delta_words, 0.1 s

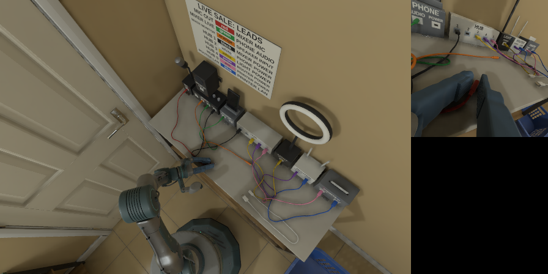R -135 1178 320, 90 32 29, 32 -6 -94, 13. Base. Camera 2046, -13 92 37, 99 14 0

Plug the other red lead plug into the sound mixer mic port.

R right 0 tipaway 1 ccw 1 tipright 2 close 1
